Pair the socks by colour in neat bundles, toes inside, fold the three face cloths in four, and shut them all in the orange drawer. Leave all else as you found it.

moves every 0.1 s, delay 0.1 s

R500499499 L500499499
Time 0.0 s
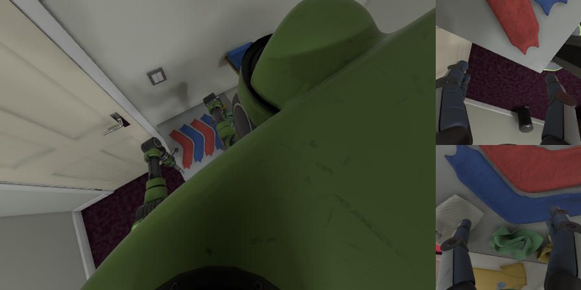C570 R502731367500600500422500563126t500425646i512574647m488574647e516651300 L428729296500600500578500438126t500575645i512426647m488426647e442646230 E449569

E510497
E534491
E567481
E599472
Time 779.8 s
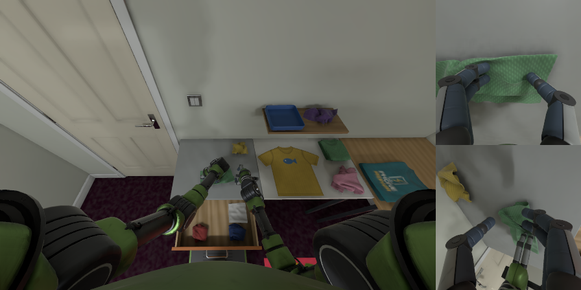C555 R539720345483587547490545412045t500468645i512530647m488530647e566656223 L494741343501600500400501502062t500540646i512461647m488461647e470651275 E500555

R482505529495497505500
R482506529495497505500
R483508528495497503500
R483511526496497502500
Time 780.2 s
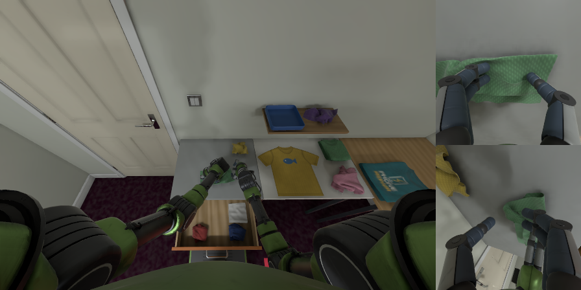C555 R532723356477589540491539408045t500468645i512530647m488530647e563658237 L494741343501600500400501502062t500540646i512461647m488461647e470651274 E500555

R483514525497497501500 Lm500501500
R483515524497497501500
R484517524497497501500
R485518522497498501500
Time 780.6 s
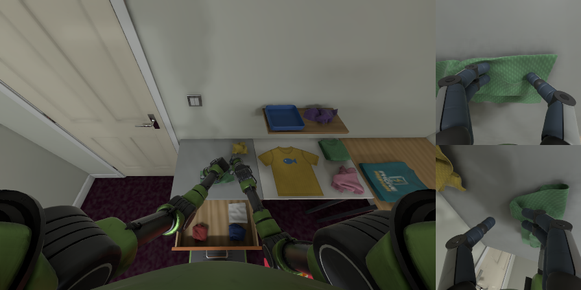C555 R527727364474590536493535407045t500468645i512530647m488530647e560658249 L494741343501600500400501502062t500540646i512461647m488461646e470651274 E500555

R487519518498498501500 L499500499t500499500
R490519513498499501500
R493518508
R495515505 L500501499
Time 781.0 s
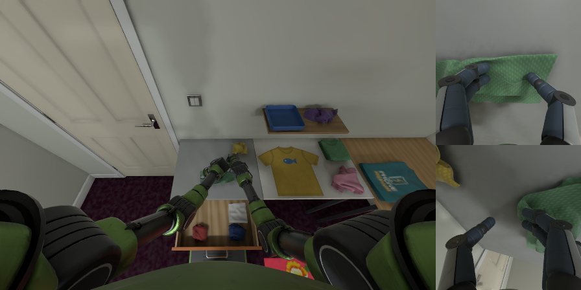C555 R523733369473590533495533406045t500468645i512530647m488530647e558657256 L494741342501600500400501502062t500540646i512461647m488461646e470651274 E500555

R497510502
Lt500501500m500500501
R500502499
hold
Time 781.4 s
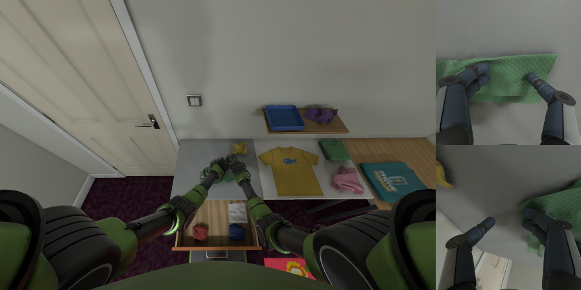C555 R522737371472591532495532405045t500468645i512530647m488530647e557656260 L494741343501600500400501502061t500540646i512461647m488461646e470651274 E500555

hold
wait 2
R501500499 L499500499
R502500499500501501500 Lm500499500
R504501498500503501500 L499501499
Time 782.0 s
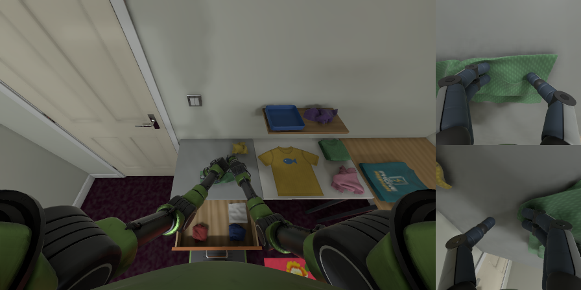C555 R522737371472590532494532405045t500468645i512530647m488530647e557656260 L494741343501600500400501502062t500540645i512461647m488461647e470651274 E500555

R506500497499505502500
R507500495499506502500
R508500495499506502500
R508500494498506502500
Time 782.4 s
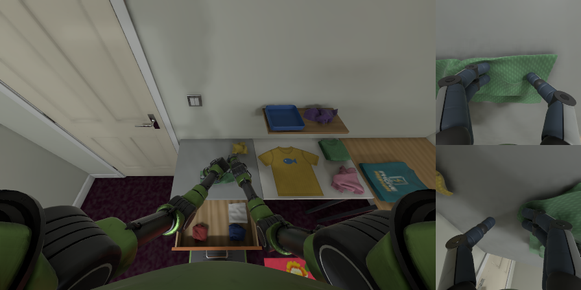C555 R525738370472590533488531406045t500468645i512530647m488530647e557657258 L494741342501600500400501502062t500540645i512461647m488461647e470651274 E500555

R508500494498506502500 Lt500499500
R508500494498506501500
R508499493499506501500
R508499493499506501500
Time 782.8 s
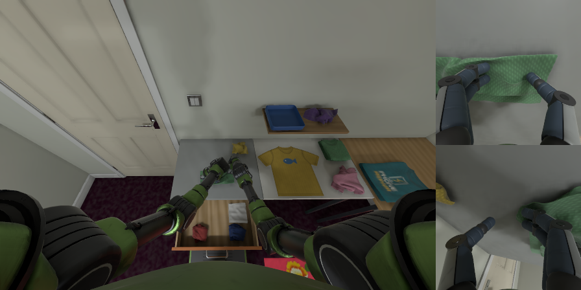C555 R527738368473590533482529406045t500468645i512530647m488530647e558657257 L494741343501600500400501502062t500540645i512461647m488461647e470651274 E500555

R507499493498506501500
R507500493498506501500
R507500492498506501500
R506500492499506500500
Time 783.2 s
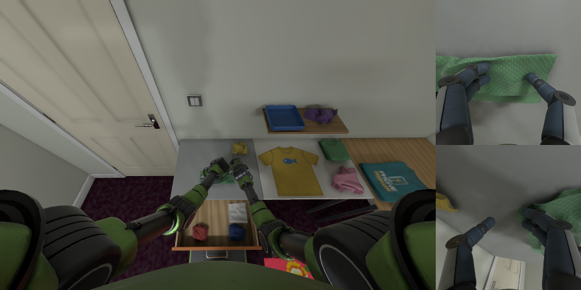C555 R529738366473591533476527407045t500468645i512530647m488530647e558657255 L494741343501600500400501502062t500540645i512461647m488461647e470651274 E500555

R506500492499506500500
R504499494499505500500 Lt500501500
R503499495499504501500
hold
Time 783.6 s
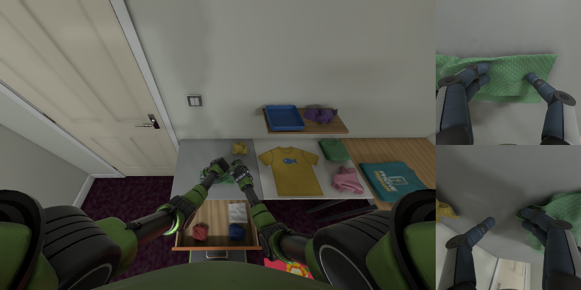C555 R531738364475591533469525408045t500468645i512530647m488530647e559658252 L494741343501600500400501502062t500540645i512461647m488461647e470651274 E500555

hold
hold
hold
R500494498501499499500t500505500i500495500m500495500 Lt500499500
R501487497502499498500
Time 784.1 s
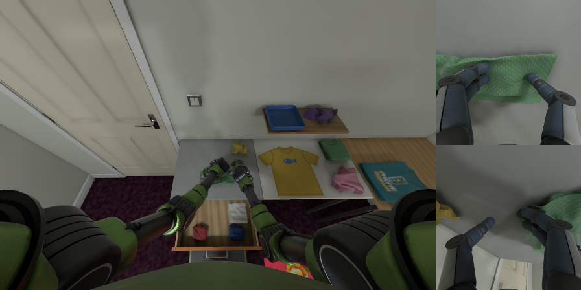C555 R532738364475591533468525408045t500469645i512530647m488530647e559658252 L494741343501600500400501502062t500540645i512461647m488461647e470651274 E500555

R503481492504498497500t500505500i500495500m500495500
R506477487506496496500
R510477479507495495500t500511497i500491498m500491498
R513477473508495495500t500504499i500497499m500497499
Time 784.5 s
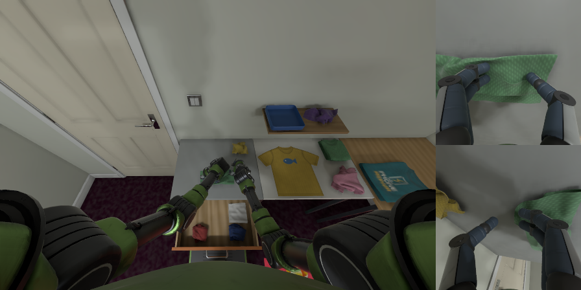C555 R533732361477590537472530409034t500474645i512525647m488525647e560658247 L494741343501600500400501502062t500540645i512461647m488461647e470651274 E500555

R515478468508495494500t500510497i500492498m500492498
R516479466509495494500t500495502i500503501m500503501 Lt500501500
R516481464509495495500t500495502
R516484463508495495500
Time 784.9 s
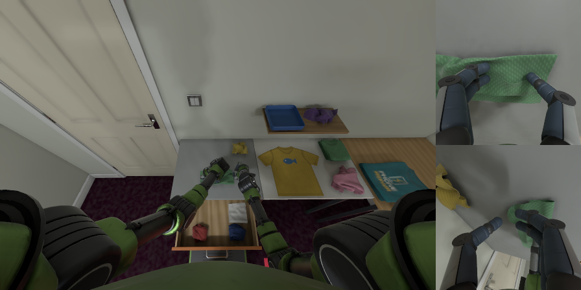C555 R539724350481587545480541411027t500478645i512521646m488521646e565657229 L494741343501600500400501502062t500540645i512461647m488461647e470651274 E500555

R513488461508496495500
R511493460508497495500
R508498460508497496500i500501500
R506501461507497496500 Lt500499500
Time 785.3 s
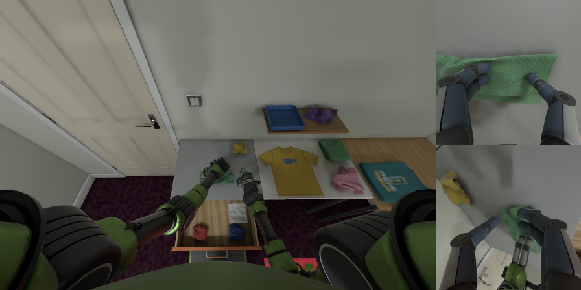C555 R543721338484584552486550414031t500475646i512523646m488523646e568654215 L494741343501600500400501502062t500540645i512461647m488461646e470650275 E500555

R504503461507497496500
R503505459507498496500
R503505458508498496500
R503505457509497496500
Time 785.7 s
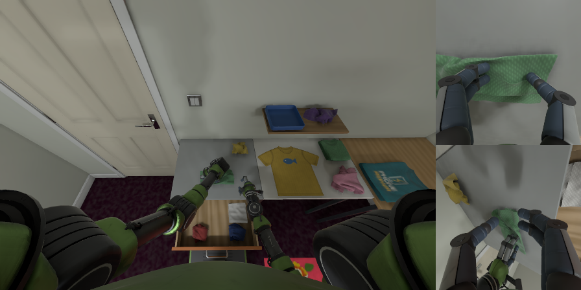C555 R545723325487581557490556418031t500475646i512524647m488523646e574649205 L494741343501600500400501502062t500540645i512461647m488461646e470650275 E500555

R503504458509496496500
R502504460508497496500 Lt500501500
R502504465507497496500
R502503471505498497500
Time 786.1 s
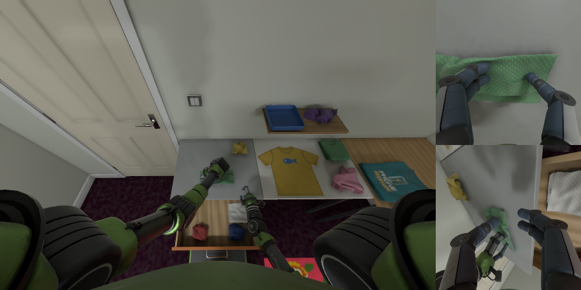C555 R545724312488576564496564423032t500475646i512524647m488523646e584645200 L494741343501600500400501502062t500540645i512461647m488461647e470650275 E500555

R502502479504499498500
R501501487 Lt500499500m500499501
hold
hold
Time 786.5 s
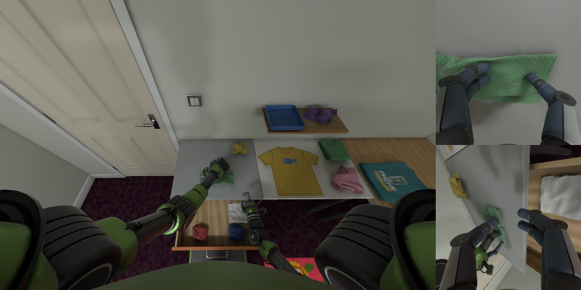C555 R546725307489574566498567425032t500475646i512524647m488523646e591643201 L494741343501600500400501502062t500540645i512461647m488461647e470650275 E500555

hold
hold
hold
L500501501500504501500
L501501503500507501500
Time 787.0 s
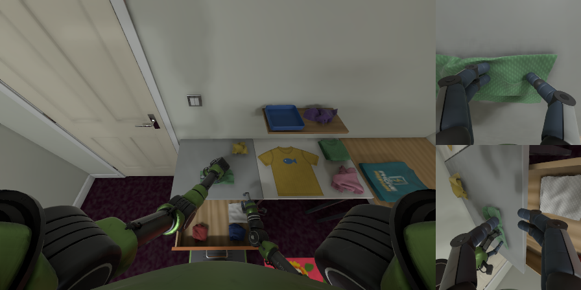C555 R546725307489574566498567425032t500475646i512524647m488523646e591643201 L494741343501600500400501502061t500540645i512461647m488461647e470650275 E500555

L501501505500511500500
L501501506500514500500m500498500
L501501507500516500500
L502501508500518501500
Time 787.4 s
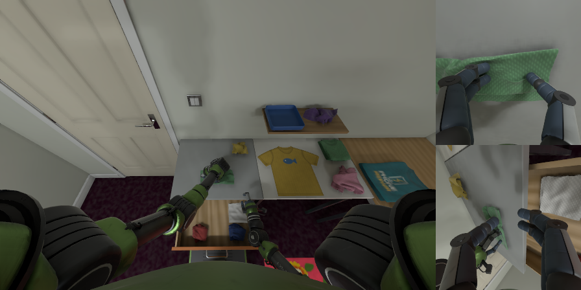C555 R546725307489574566498567425032t500475646i512524647m488523646e591643201 L494741345501600500401501517061t500540645i512461647m488462647e470651275 E500555

L503501509500519501500
L503500510500521500500t500501500m500497500
L503501510500522500500
L503501511500523500500
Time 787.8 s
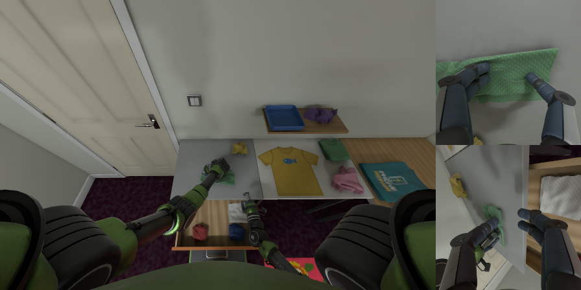C555 R546725307489574566498567425032t500475646i512524647m488523646e591643201 L495741348501600499408501538062t500540645i512461647m488461646e470651274 E500555

L503501511500523500500
L503501511500524500500
L503501512501524500500
L503501512501525500500
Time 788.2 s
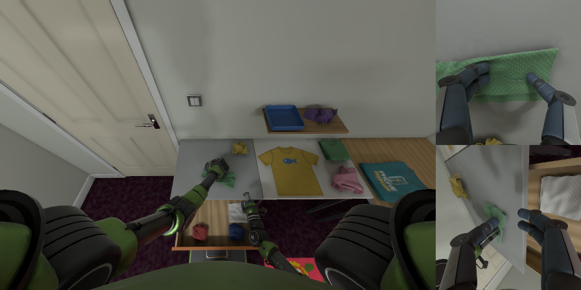C555 R546725307489574566498567425032t500475646i512524647m488523646e591643201 L497741352500600499420501561062t500540645i512461647m488460646e470651274 E500555

L504501512501525500500
L503501512500525500500
L503501508500525500500m500499501
L503501505500525500500
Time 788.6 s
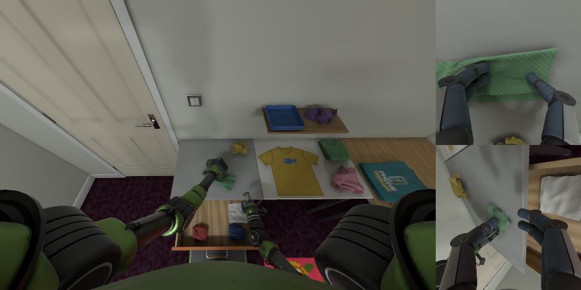C555 R546725307489574566498567425032t500475646i512524647m488523646e591643201 L498741356500600499437501578062t500540645i512461647m488460646e469651274 E500555

L503501501501525500500
L503501499501524500500
L502501498501523500500
L502501499500522500500
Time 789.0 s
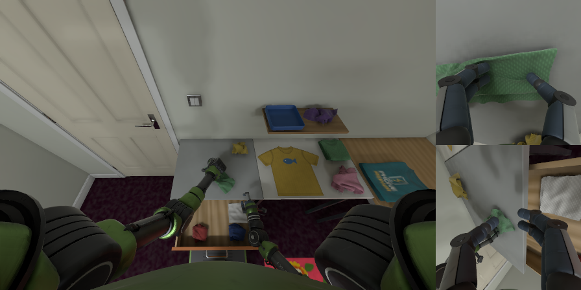C555 R546725307489574566498567425032t500475646i512524647m488523646e591643201 L499741357500600499460501592062t500540645i512461647m488461647e467652272 E500555

L502501499500521500500
L502502499500520500500
L502501499501519500500
L502501498501517500500
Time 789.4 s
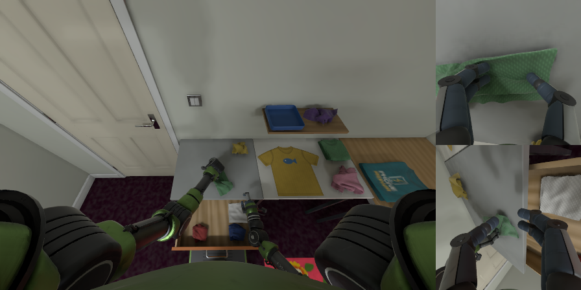C555 R546725307489574566498567425032t500475646i512524647m488523646e591643201 L500741357500600498482502598062t500540645i512461647m488461647e465653270 E500555

L501501498501516500500
L501502498500513500500
L500502495500509500500t500501501
L500501491
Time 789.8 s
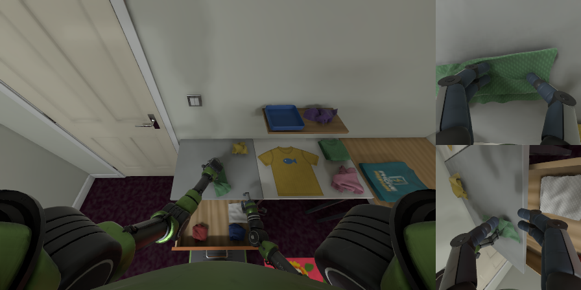C555 R546725307489574566498567425032t500475646i512524647m488523646e591643201 L501741356500600499500501600062t500540645i512461647m488461647e464654268 E500555

L499501484
L500501479t500499500
L500502474
L500502472
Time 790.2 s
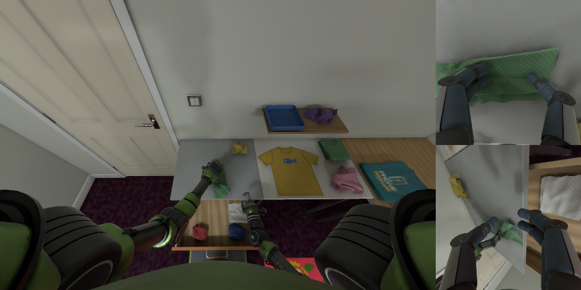C555 R546725307489574566498567425032t500475646i512524647m488523646e591643201 L502741351500600499502501600063t500541646i512461647m488461647e462655263 E500555

L500501472
L500501473t500499500
L500501476m500497500
L500501480
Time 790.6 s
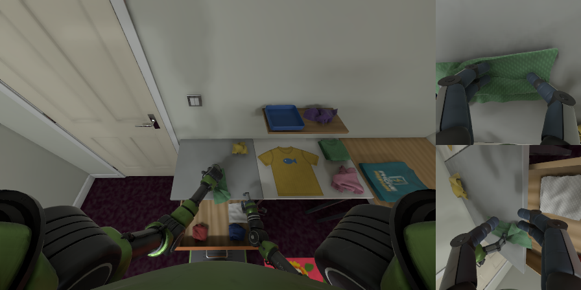C555 R546725307489574566498567425032t500475646i512524647m488523646e591643201 L502741343500600499502501600062t500541646i512461647m488461647e459657257 E500555

Lt500499499
L500501492
Lt500499499
hold
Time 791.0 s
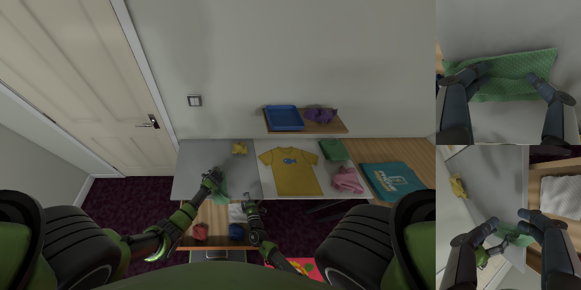C555 R546725307489574566498567425032t500475646i512524647m488523646e591643201 L502741340500600499502501600062t500540645i512461647m488460647e458657254 E500555

L499501498
Lt500501500m500499500
Lt500501501
hold
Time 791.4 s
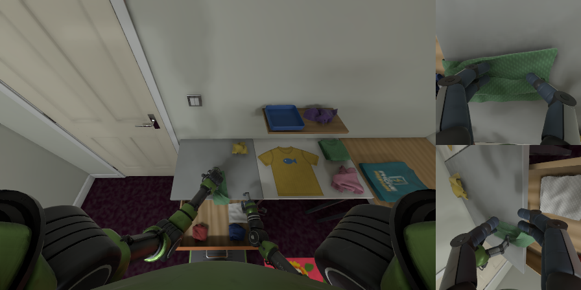C555 R546725307489574566498567425032t500475646i512524647m488523646e591643201 L502741340500600499502501600062t500540645i512461647m488461646e458657254 E500555

Re501502498 L499500499e499504498
Re502505496 Le498509497
Re503509494 Le497514496
Re504512492 Le497519495
Re506514490 Le496522494
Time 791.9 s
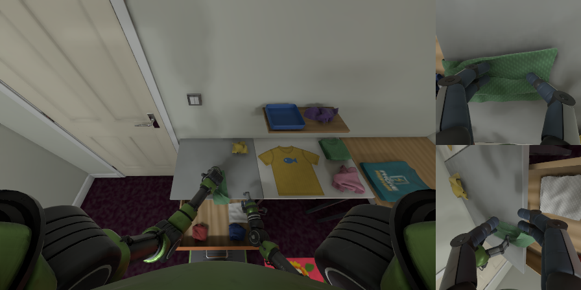C555 R540722308488574566498567425032t500475646i512524647m488523646e586642200 L496737340500600499501501600062t500540646i512461647m488460646e451658253 E500555

Re506516490 Le496525494
Re507518491 Le497526495
Re507517491 Lm500499501e497527495
Re506517491 Le497526496
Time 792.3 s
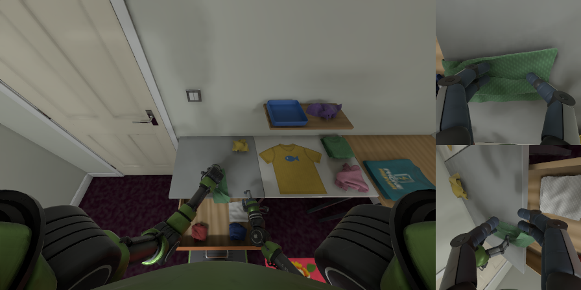C555 R538714310489574566498566425032t500475646i512524647m488523646e586640200 L493730344500600499501501600062t500540646i512461647m488460646e448659255 E500555

Re505516492 Lt500501499m500500501e498524497
Re504514493 L499501499e498521497
Re503511495 Le499516498
R499500500
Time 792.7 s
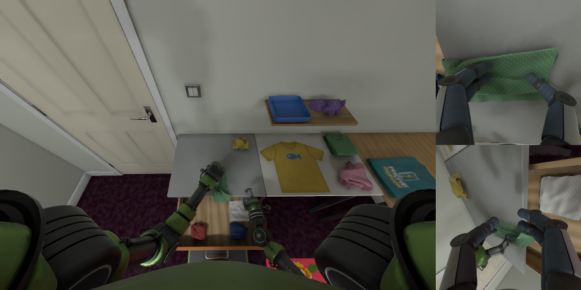C555 R539707310489574566498567425032t500475646i512524647m488523646e588636197 L495723343500600499502501600062t500541645i512461647m488461647e448657254 E500555

hold
Lt500499501
hold
hold
hold
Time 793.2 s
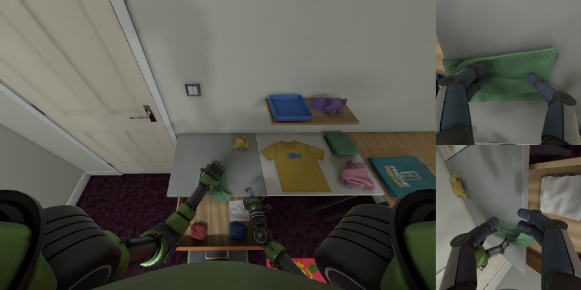C555 R539704307489574566497567425032t500475646i512524647m488523646e588635194 L495720341500600499503501600062t500540646i512461647m488461647e448656252 E500555

R497505496
R494510493500499500500 Lm500500499
R490516488501498499500
R487520486502498499500
R485525483503498499500
